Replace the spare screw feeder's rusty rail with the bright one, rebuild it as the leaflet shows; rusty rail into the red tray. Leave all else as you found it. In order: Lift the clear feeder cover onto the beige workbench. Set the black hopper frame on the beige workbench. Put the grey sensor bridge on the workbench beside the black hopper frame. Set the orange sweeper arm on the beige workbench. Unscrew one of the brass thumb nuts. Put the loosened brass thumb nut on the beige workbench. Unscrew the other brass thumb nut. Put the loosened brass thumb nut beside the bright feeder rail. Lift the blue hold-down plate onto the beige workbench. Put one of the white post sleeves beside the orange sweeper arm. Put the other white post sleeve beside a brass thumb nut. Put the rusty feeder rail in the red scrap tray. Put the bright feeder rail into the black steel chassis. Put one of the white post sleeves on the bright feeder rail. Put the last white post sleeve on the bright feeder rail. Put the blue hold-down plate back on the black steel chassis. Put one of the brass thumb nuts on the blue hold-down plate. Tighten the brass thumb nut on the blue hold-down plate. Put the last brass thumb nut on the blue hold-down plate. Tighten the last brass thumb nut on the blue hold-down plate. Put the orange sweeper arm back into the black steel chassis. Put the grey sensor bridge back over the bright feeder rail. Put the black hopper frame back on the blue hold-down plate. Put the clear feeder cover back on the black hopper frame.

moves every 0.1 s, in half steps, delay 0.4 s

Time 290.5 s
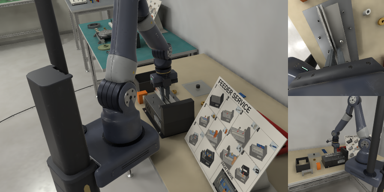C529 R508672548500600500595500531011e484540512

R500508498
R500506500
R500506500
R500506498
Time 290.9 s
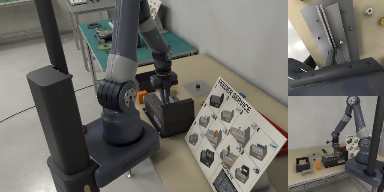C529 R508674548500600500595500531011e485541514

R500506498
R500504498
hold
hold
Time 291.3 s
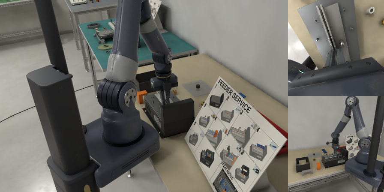C529 R508677548500600500595500531011e487542516

R500504498500500500510
R500500498500500500509
hold
R500494500
R500478498
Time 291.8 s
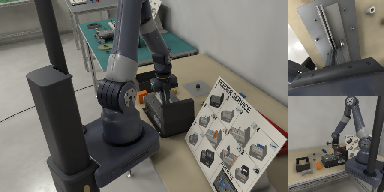C529 R508677548500600500595500531011e487543517

R500458498500500500511
R500444498
R502444502500506500500
R516458516500522500500
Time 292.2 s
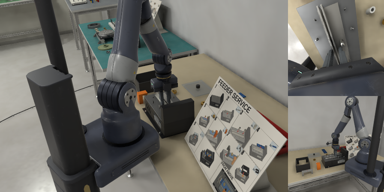C529 R508677548500600500595500531020e487543517

R535474535500540500500
R555488557500560500500
R570494570500576500500
R576504578500586500500
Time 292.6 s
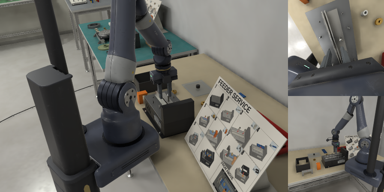C529 R508666548500600500596500530031e481539508

R576516578500586500500
R566540569502584500500
R555564557502586500500
R541582539502582500500
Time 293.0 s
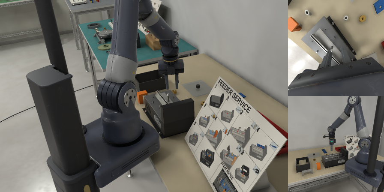C529 R519663560500600500599500487031e486541514

R522584521502572498500
R508570508502556498500
R502546502502538500500
R500520498500518500500
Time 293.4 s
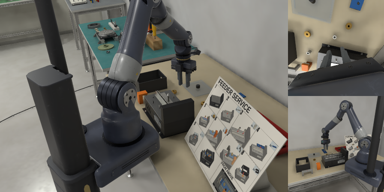C529 R533671575500600500570500429031e498553528

hold
R498500498
hold
hold
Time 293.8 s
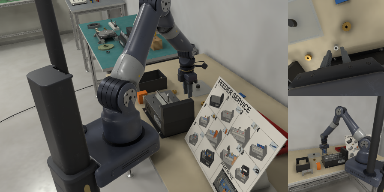C529 R537686579500600500534500406031e505562536

hold
hold
R498498496
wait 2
R500498498
hold
